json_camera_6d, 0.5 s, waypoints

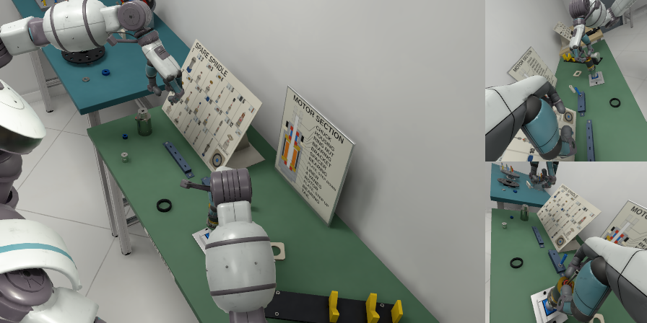R -71 113 1259, -23 65 73, 22 -69 68, 8, tips 24 36 134, 27 75 136, 9 55 80. L -232 -192 1423, -5 74 67, -83 -41 38, 16, tips 24 -32 133, 26 -82 135, 8 -55 93. Base. Camera 1143, 7 -71 -70
{"right": {"position": [-0.071, 0.113, 1.259], "rotation": [-0.948, -0.317, -0.016, 0.221, -0.694, 0.685], "gripper": 0.008, "thumb": [0.024, 0.036, 0.134], "index": [0.027, 0.075, 0.136], "middle": [0.009, 0.055, 0.080]}, "left": {"position": [-0.232, -0.192, 1.423], "rotation": [-0.556, 0.537, -0.635, -0.830, -0.405, 0.383], "gripper": 0.016, "thumb": [0.024, -0.032, 0.133], "index": [0.026, -0.082, 0.135], "middle": [0.008, -0.055, 0.093]}, "base": [0.000, 0.000, 0.000]}

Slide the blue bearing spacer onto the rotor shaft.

{"right": {"position": [-0.063, 0.075, 1.216], "rotation": [-0.948, -0.318, -0.021, 0.219, -0.698, 0.681], "gripper": 0.013, "thumb": [0.024, 0.034, 0.133], "index": [0.026, 0.082, 0.135], "middle": [0.009, 0.055, 0.092]}, "left": {"position": [-0.323, -0.240, 1.477], "rotation": [0.092, 0.631, -0.770, -0.995, 0.077, -0.055], "gripper": 0.016, "thumb": [0.024, -0.032, 0.133], "index": [0.025, -0.082, 0.135], "middle": [0.008, -0.055, 0.093]}, "base": [0.000, 0.000, -0.001]}
